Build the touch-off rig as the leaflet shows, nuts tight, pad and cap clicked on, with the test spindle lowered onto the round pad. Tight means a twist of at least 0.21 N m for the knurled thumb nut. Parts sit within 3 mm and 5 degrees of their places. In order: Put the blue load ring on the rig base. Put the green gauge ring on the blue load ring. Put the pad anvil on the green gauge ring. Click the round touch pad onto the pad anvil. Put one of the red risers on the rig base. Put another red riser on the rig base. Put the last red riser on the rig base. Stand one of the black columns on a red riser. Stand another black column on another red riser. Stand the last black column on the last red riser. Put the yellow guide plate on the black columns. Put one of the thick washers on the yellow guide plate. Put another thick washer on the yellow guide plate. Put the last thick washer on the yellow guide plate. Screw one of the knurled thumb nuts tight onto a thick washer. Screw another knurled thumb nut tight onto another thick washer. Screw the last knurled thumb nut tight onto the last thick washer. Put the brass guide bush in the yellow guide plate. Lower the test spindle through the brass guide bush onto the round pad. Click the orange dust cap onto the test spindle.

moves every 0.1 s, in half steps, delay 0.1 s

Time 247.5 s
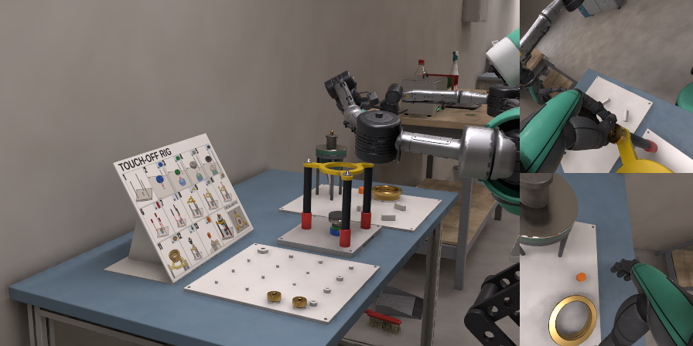C514 R601617777515594471456533583096t515475616i521619616m504620617r488620614l472615594e684564739 L577594686499600501420500440000t531440615i523441626m505464616r490457556l478458551e565565593

L498496480t491492495i497520492m500493503r500501502l500501501
L498494480t490520507i500500498m501480507r500501504l501502506
Lt488540510i501485500m501462509r500503507l501502505
L499492482t484544510i501485499m501461510r500502507l500501503
Lt480552511i500488499m502458511r500501505l500500502
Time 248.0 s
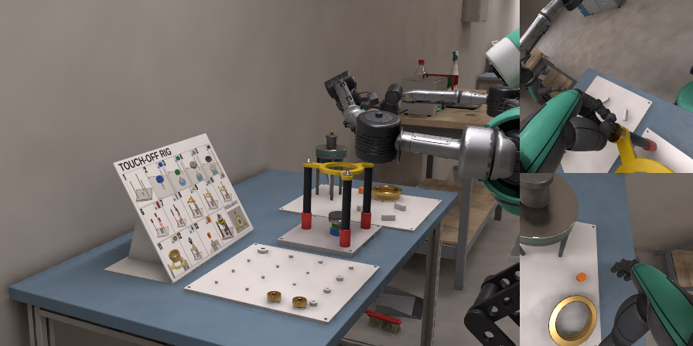C514 R600617777515594471456533583096t515475616i521619616m504620617r488620614l472615594e684564739 L577594686499600501420499440000t531440613i523437626m505460614r490459560l479461555e565565593

Lt478560509i500495499m502460509r500500502l500500502
Lt483548502m501492501r500500502
L496512501499494499500t495514500m500504500l500500502
L500502503500462500500t504488501m499509500
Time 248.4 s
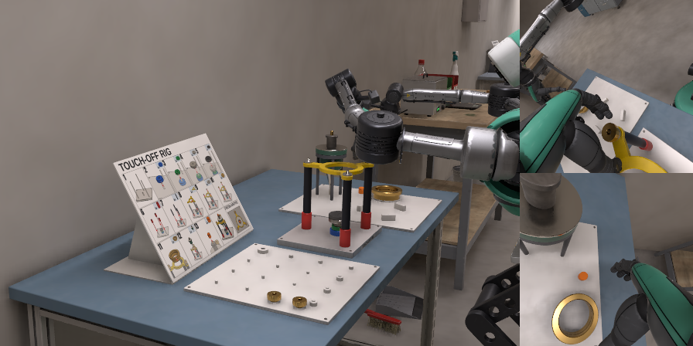C514 R600617775515595471456533584096t515475616i521619616m504620617r488620614l472615594e684564739 L576593683499600500420499440065t508501622i524425625m507417625r490460566l478461558e565565592

L503498500500426500500t507481502
L503496494500406500500t506486501e488470432
L502496496501402499500l501500501
L500498497503402500500
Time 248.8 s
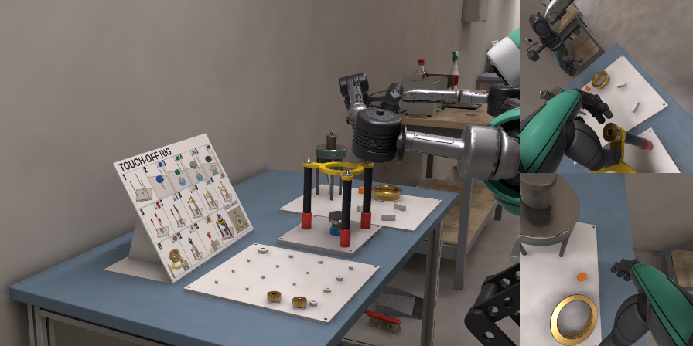C514 R601616776515595471456533584096t515475616i521619616m504620617r488620614l472615594e684564739 L577593684499600499461499408044t514483624i524424625m506425625r490460566l478461559e562562583

L501502501500404500500
L501500501500404500500e513440496
L501498501500402500500
L501496499501402501500
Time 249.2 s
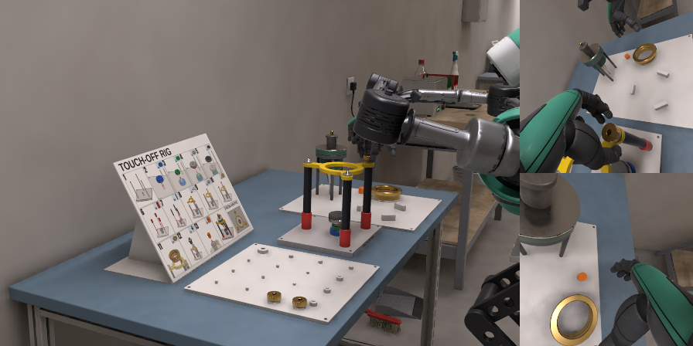C514 R600617776515594471456533584096t515475616i521619616m504620617r488620614l472615594e684563739 L577594684500600499520499402042t515482624i524424625m506425625r490460566l479461560e563552577

L500498500500402500500e528450553
L500500500499402501500
L501500501499402501500
L501500501499402501500e540478580
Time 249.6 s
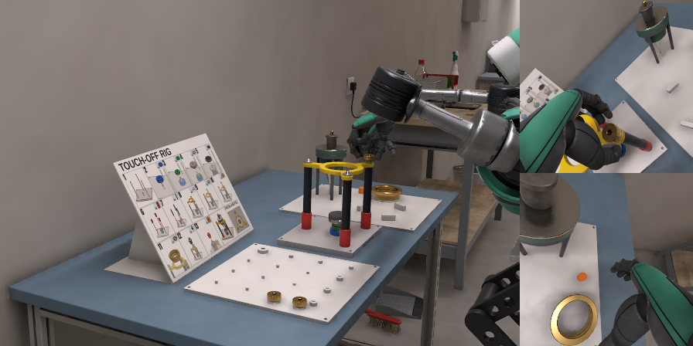C514 R600617776515595471456533584096t515475616i521619616m504620617r488620614l472615594e684563739 L576593684500600500584500445042t515482624i524424625m506425625r490460566l479461560e569542587

L500498500497402500500
L501498499497402500500e547494582
L504500499497408500500
L504500499499442501500e524516549
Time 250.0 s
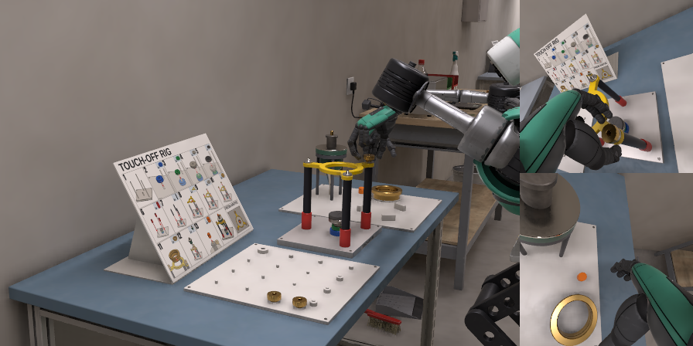C514 R600617776515595471456533584096t515475616i521619616m504620617r488620614l472615594e684563739 L576593684500600500599500512042t515482624i524424625m506425625r490460566l479461560e577539603

L501500499499478499500
L500500497499496499500
hold
Lt500498500i500503500m500503500
